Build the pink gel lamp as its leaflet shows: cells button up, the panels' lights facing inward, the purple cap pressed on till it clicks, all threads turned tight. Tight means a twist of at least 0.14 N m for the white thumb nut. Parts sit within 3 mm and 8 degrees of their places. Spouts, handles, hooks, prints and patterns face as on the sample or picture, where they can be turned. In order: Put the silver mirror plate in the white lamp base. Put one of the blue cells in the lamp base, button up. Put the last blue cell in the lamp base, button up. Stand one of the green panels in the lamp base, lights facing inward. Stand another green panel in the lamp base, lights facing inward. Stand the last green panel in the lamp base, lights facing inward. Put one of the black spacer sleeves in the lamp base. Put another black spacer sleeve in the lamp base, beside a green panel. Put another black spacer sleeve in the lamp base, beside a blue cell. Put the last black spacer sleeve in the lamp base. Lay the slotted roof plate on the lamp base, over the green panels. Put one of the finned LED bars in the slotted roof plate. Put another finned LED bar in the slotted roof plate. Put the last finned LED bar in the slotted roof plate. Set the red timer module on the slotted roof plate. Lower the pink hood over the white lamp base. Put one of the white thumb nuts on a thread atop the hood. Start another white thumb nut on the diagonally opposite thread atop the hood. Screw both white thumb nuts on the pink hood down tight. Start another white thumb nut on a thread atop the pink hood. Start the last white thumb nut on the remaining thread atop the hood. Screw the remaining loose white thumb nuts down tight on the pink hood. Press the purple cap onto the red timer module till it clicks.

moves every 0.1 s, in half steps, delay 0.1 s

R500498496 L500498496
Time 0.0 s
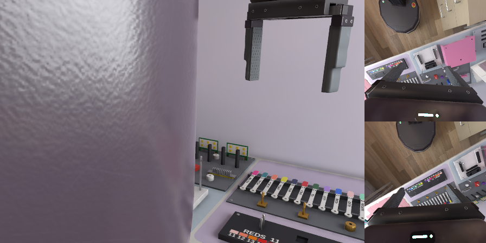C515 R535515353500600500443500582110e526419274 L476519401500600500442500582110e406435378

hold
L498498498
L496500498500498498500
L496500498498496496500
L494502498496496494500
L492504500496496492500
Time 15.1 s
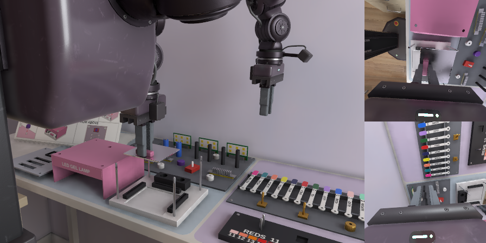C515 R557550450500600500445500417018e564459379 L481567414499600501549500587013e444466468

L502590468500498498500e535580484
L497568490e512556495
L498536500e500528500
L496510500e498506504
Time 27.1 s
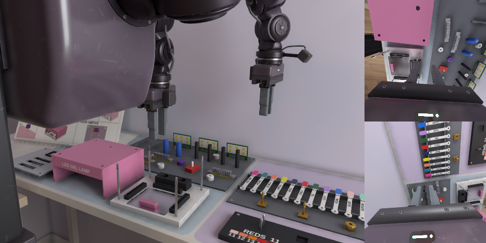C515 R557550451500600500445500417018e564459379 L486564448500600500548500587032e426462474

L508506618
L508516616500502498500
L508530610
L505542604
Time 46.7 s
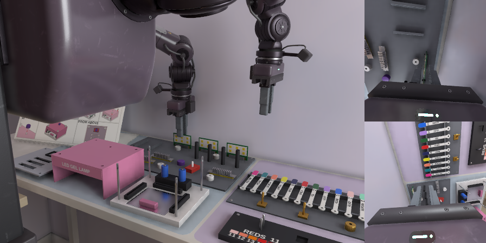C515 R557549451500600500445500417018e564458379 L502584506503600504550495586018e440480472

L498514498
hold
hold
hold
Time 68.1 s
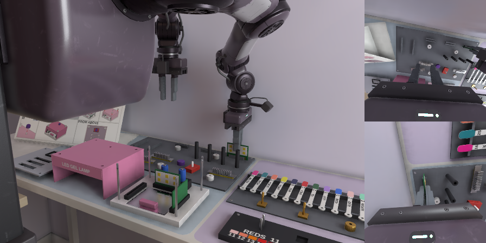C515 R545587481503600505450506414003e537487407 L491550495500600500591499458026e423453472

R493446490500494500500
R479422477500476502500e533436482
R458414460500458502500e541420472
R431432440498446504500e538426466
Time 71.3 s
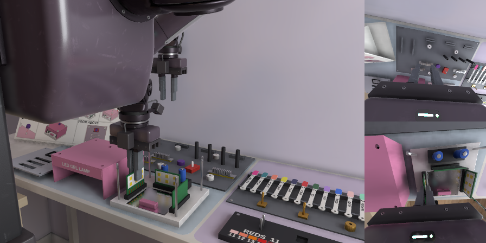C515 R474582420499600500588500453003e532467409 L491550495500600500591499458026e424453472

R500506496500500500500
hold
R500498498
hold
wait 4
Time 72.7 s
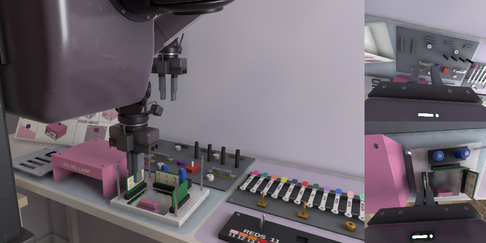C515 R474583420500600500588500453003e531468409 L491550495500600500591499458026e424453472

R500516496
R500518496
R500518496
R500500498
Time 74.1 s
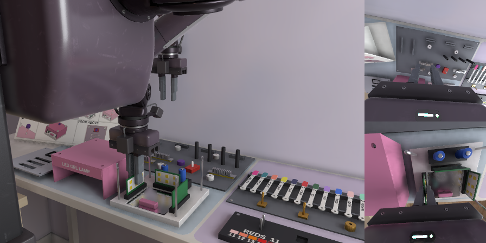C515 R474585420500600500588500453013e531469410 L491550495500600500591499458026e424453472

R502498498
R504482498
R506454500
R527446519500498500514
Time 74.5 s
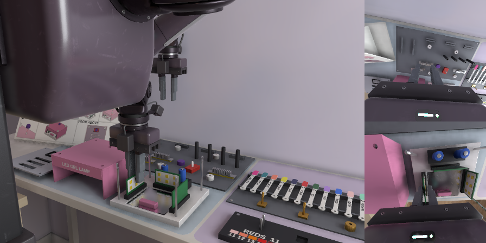C515 R474580420500600500588500453012e532466408 L491550495500600499591499458026e424453472

R563462549
R590480571
R598492579500498500500e539478472
R598496579
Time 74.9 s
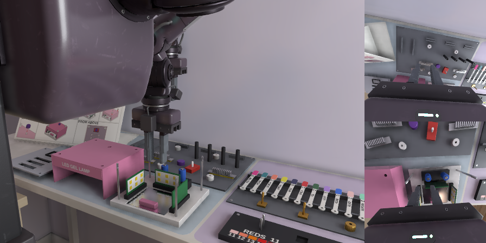C515 R491575435500600500589500455026e541460402 L491550495500600500591499458026e424453472

R598496577502498500500
R598498575502496500500
R598498577
R596500577e504528506
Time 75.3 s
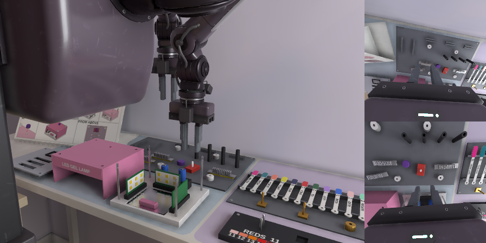C515 R510574450500600500590500456026e545460400 L491550495500600500591499458026e424453472

R596500575500498498500e505546510
R583498564e495542514
R563498549502498500500e493534512
R540498528e493528510
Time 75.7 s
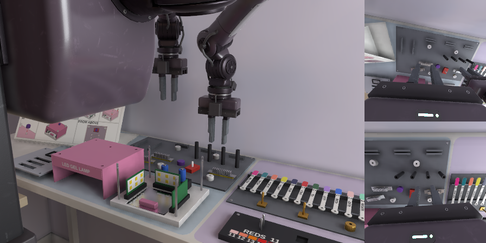C515 R529574466500600500590500457026e545466402 L491550495500600500591499458026e424453472

R515498509e492518508
hold
hold
hold
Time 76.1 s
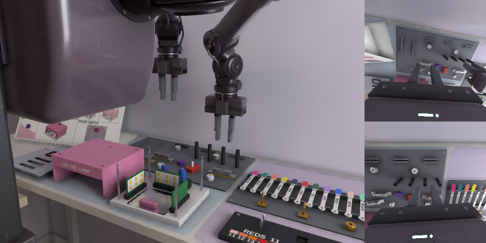C515 R533574469500600500591500458026e545470402 L491550495500600500591499458026e423453472

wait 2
R502500500
R502500500500500500500
R500498498
hold
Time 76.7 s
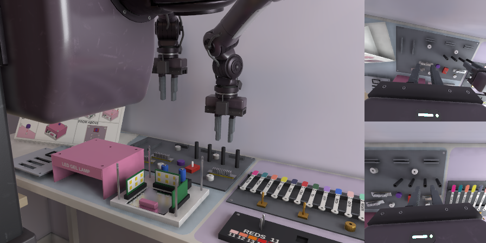C515 R533575469500600500591500458026e544470403 L491550495500600500591499458026e423453472

hold
R500520496
R500540496
R500544496
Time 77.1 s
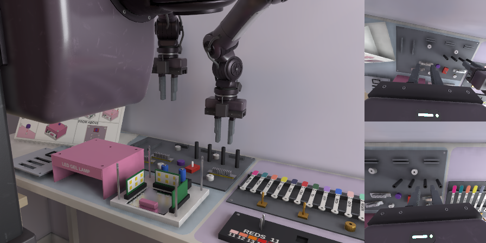C515 R533578469500600500591500458026e544471403 L491550495500600500591499458026e423453472

R500536498500500500474
R498522496
R500506496
hold
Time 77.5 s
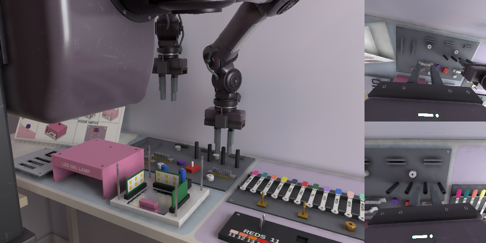C515 R533584469500600500591500458017e543476404 L491550495500600500591499458026e423453472

hold
hold
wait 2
R500476498
R498452494
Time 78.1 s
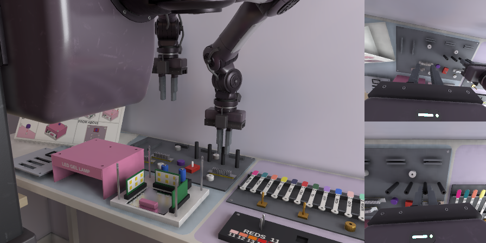C515 R533583469500600500591500458011e543475404 L491550495500600500591499458026e423453472

R491438476
R482434453500502500500
R470430427
R461432408500502500500
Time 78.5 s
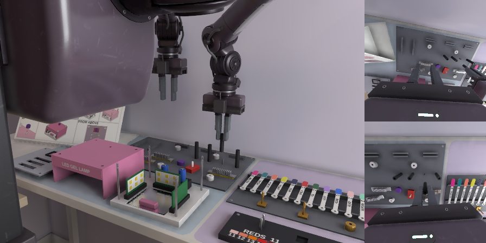C515 R529568460500600500590500457011e551464396 L491550495500600499591499458026e423453472

R457442396500504500500
R454454390
R452470386498504502500
R452482392
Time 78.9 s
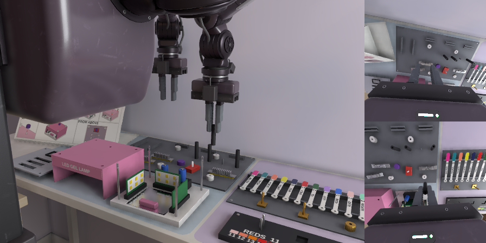C515 R521559440500600501589500455011e559458386 L491550495500600500591499458026e423453472

R461494414498502500500
R473502439498502500500
R486504469
R495502490
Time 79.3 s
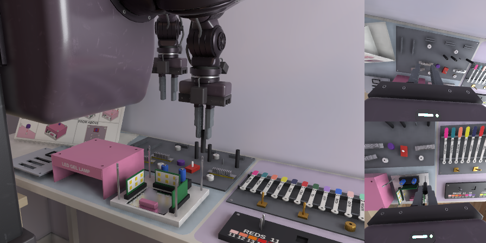C515 R514558424500600500589500454011e564458379 L491549495500600500591499458026e424453472

hold
hold
hold
R500502498
R500506498
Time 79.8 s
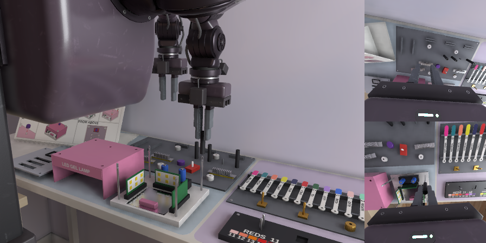C515 R514558423500600500589500454011e564458379 L491550495500600500591499458026e424453472

R498508498
R498508498
R500506498
R500506498
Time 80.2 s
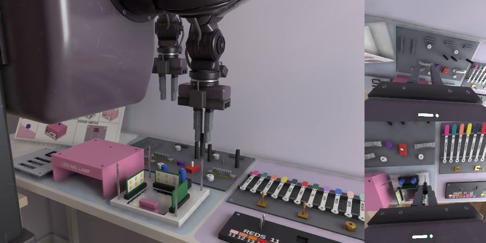C515 R514560423500600500589500454011e564459379 L491550495500600500591499458026e424453472

R500506498
R500506498
R498504498
hold
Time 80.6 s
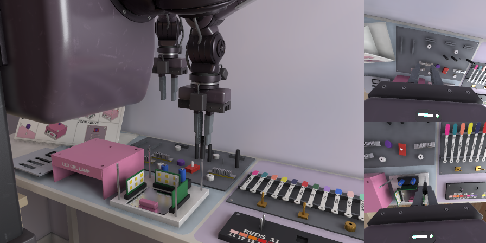C515 R514561424500600500589500454011e564460380 L491550495500600500591499458026e424453472

hold
hold
R500520498
R500544498
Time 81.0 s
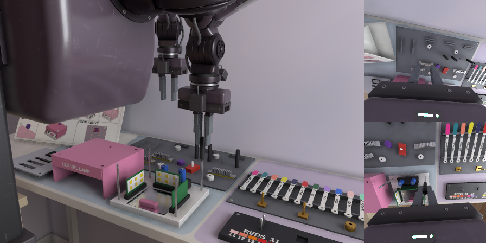C515 R514562424500600500589500454011e564460380 L491550495500600500591499458026e424453472

R500562498e495532520
R500568498e493534522
R500558498
R498544498
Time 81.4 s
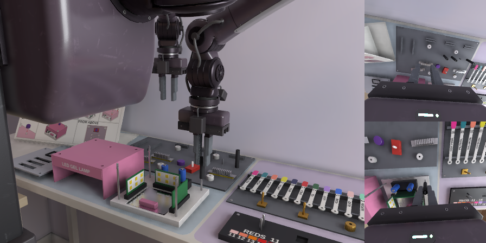C515 R514577424500600500589500454011e563468385 L491550495500600500591499458026e424453472

R500532498
R500522496
R500510498
hold
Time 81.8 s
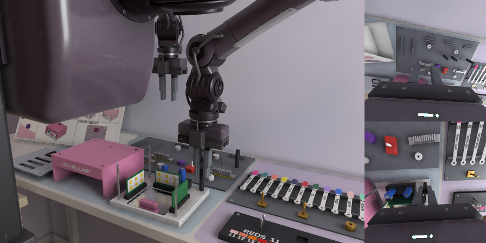C515 R514582424500600500589500454011e563471386 L491550495500600500591499458026e424453472

hold
R500500498500500500510
R500500498500500500509
hold
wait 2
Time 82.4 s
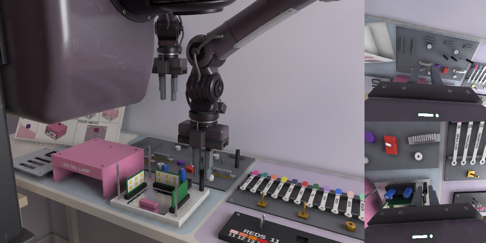C515 R514582423500600500589500454021e563472386 L491550495500600500591499458026e424453472

hold
R500484500
R502456504500502500500
R522452529500512500506
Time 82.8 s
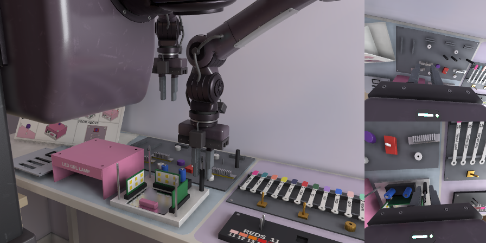C515 R514581424500600500589500454020e563471386 L491550495500600500591499458026e424453472

R550472567500524500500
R569492593500532500500e489502517
R575498600500534500500e479508529
R575500600500536498500e474512535
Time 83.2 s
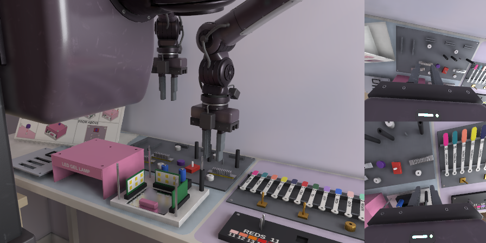C515 R523575437500600500580500440026e562468386 L491549495500600500591499458026e424453472

R573498596500534498500e466516542
R562496583502530500500
R547496564502524500500
R530498538502514498500
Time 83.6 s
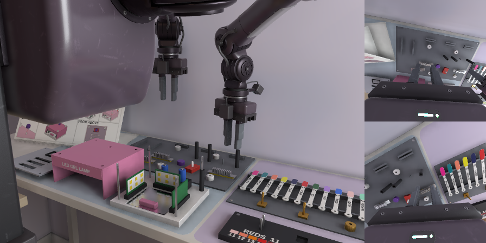C515 R540575460499600500561500421026e554472395 L491550495500600500591499458026e423453472

R513498515
hold
R500500496500500500500
hold
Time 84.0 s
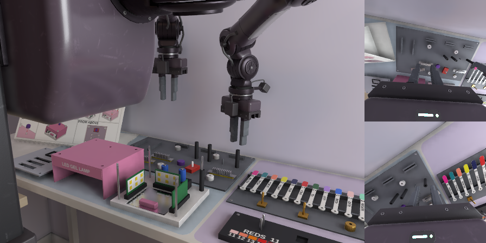C515 R542575464500600500558500418026e553473396 L491550495500600500591499458026e423453472

hold
R500520496
R500538496
R500544496
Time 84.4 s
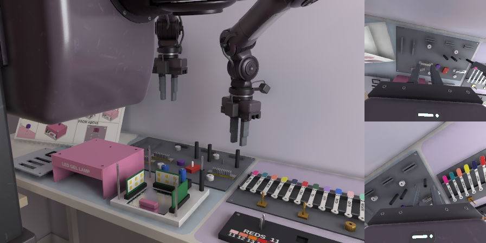C515 R543578463500600500557500418026e553475397 L491550495500600500591499458026e423453472

R498538498500500500474
R500522498
hold
hold
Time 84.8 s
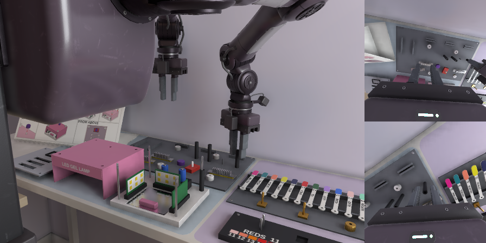C515 R543585464500600499558499418026e551479398 L491550495500600500591499458026e423453472

hold
hold
hold
hold
R498476496
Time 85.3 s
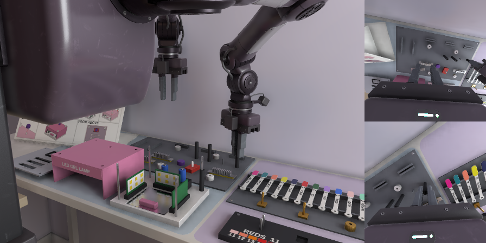C515 R543584464500600499557500418010e552479398 L491550495500600500591499458026e423453472

R496452494
R479438483
R456436470
R435434453500502500500
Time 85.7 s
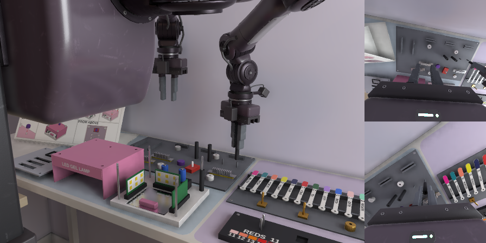C515 R539574461500600500557500418010e555471394 L491550495500600500591499458026e423453472

R417434444e513462479
R405442437500502500500e505464486
R398454433e500476494
R396468431498502500500e490474503
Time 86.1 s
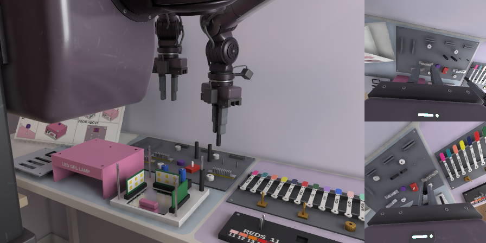C515 R524562451500600501556500417010e557465391 L491549495500600500591499458026e423453472

R394478431498502502500e477470513
R392488430498502502500e473484521
R392496428e470502530
R392500430500502500500e460498536
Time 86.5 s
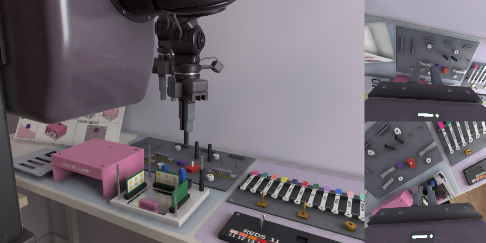C515 R498557434500600500555500417010e552460394 L491550495500600500591499458026e424453472

R392500430e444484541
R394498429500502500500e436490543
R398500433e436504543
R421502446498502502500e448510533
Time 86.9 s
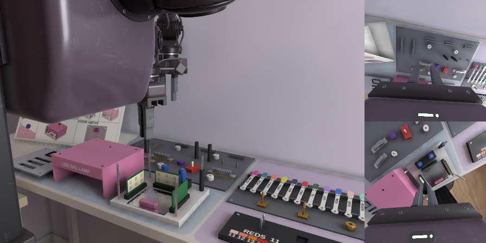C515 R475557419501600500554500416010e538458404 L491550495500600500591499458026e424453472

R448504463e465512522
R475504481
hold
R502498498
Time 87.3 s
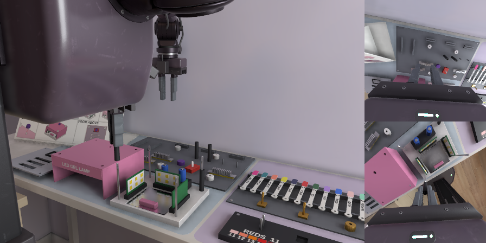C515 R465558412500600500554500416010e532460407 L491550495500600500591499458026e424453472

hold
hold
R500504498502500500500
R500508498
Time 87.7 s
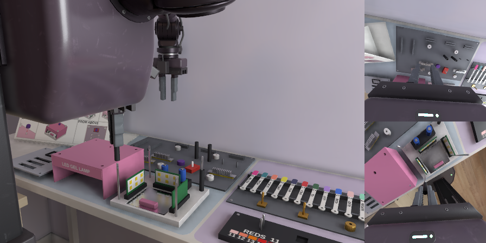C515 R465558412500600500553500415010e532460407 L491550495500600500591499458026e424453472

R500510498
R502510498
R502510496
R500508498502502500500
